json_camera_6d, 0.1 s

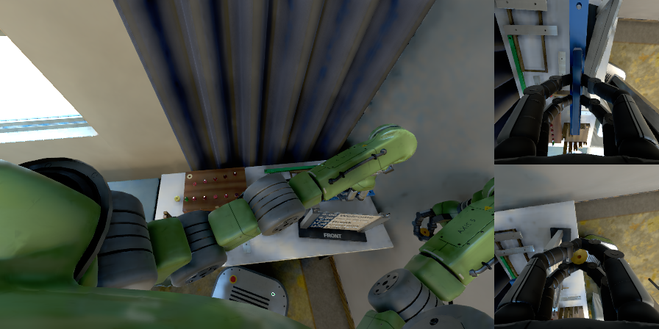R 526 199 594, 0 55 84, 0 84 -55, 0, tips 20 2 143, 18 8 148, -18 5 146, -18 -1 143. L 323 90 663, -1 55 84, 13 83 -54, 5, tips 19 10 146, 18 -11 146, -18 -11 146, -18 10 146. Base. Camera 892, 0 -54 -84
{"right": {"position": [0.526, 0.199, 0.594], "rotation": [1.000, 0.001, -0.003, -0.002, 0.838, -0.546], "gripper": 0.000, "thumb": [0.020, 0.002, 0.143], "index": [0.018, 0.008, 0.148], "middle": [-0.018, 0.005, 0.146], "ring": [-0.018, -0.001, 0.143]}, "left": {"position": [0.323, 0.090, 0.663], "rotation": [0.992, -0.099, 0.082, 0.128, 0.830, -0.544], "gripper": 0.005, "thumb": [0.019, 0.010, 0.146], "index": [0.018, -0.011, 0.146], "middle": [-0.018, -0.011, 0.146], "ring": [-0.018, 0.010, 0.146]}, "base": [0.000, 0.000, 0.000]}

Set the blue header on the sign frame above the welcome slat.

{"right": {"position": [0.526, 0.199, 0.594], "rotation": [1.000, 0.001, -0.003, -0.002, 0.838, -0.546], "gripper": 0.000, "thumb": [0.019, 0.029, 0.122], "index": [0.018, -0.042, 0.103], "middle": [-0.018, -0.039, 0.107], "ring": [-0.018, 0.037, 0.110]}, "left": {"position": [0.372, 0.095, 0.653], "rotation": [1.000, -0.020, 0.011, 0.023, 0.840, -0.542], "gripper": 0.000, "thumb": [0.019, -0.010, 0.135], "index": [0.018, 0.020, 0.128], "middle": [-0.018, 0.020, 0.128], "ring": [-0.018, -0.021, 0.128]}, "base": [0.000, 0.000, 0.000]}
